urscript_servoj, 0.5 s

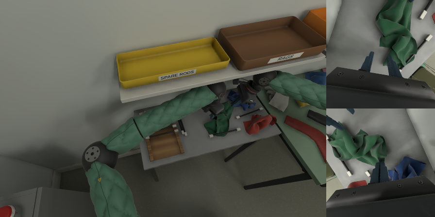R joints 87 54 -85 103 100 -79 -26, 783 -239 48, 0 31 -95, 97 -25 -8, 2. L joints 87 22 -83 98 89 -88 7, 757 -89 52, 0 -13 -99, -93 -37 5, 38. Torso joints 451. Base. Camera 417 211 748, 52 -9 -85, -21 -98 -3
servoj([1.5188, 0.9375, -1.4758, 1.8037, 1.7476, -1.3823, -0.4555]) # right
rq_move(251) # right
servoj([1.5148, 0.3849, -1.4520, 1.7039, 1.5549, -1.5444, 0.1253]) # left
rq_move(167) # left
set_torso([0.451])
set_base([0.000, 0.000, 0.0000])

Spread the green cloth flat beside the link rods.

rq_move(255) # right
servoj([1.5138, 0.3486, -1.4577, 1.6692, 1.5494, -1.5599, -0.1662]) # left
rq_move(174) # left
